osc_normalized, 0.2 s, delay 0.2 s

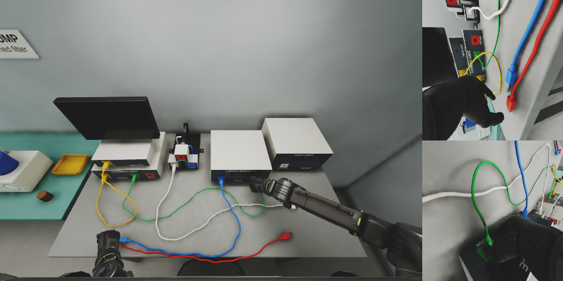R 466 -217 897, 75 -27 -60, -4 89 -45, 0, tips 18 31 104, 14 50 106, 6 38 52, -8 36 47, -18 35 43. L 223 390 896, 4 76 -65, -100 5 0, 17, tips 13 -19 104, 13 -60 105, 5 -36 62, -8 -34 56, -18 -33 50. Base. Head 0 50. Camera 123 0 1590, 65 0 -76, 0 -100 0

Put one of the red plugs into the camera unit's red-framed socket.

[-0.002, -0.001, -0.002, 0.000, 0.000, 0.000, 1.00, 0.001, -0.042, 0.027, -0.008, 0.048, 0.037, 0.000, 0.000, 0.000, 0.000, 0.000, 0.000, 0.000, 0.000, 0.000, 0.002, -0.004, -0.058, 0.000, 0.000, 0.000, 0.65, -0.001, -0.018, -0.001, -0.006, 0.006, 0.000, 0.000, 0.000, 0.000, 0.000, 0.000, 0.000, 0.000, 0.000, 0.000, 0.002, -0.002, 0.001, 0.000, 0.000]
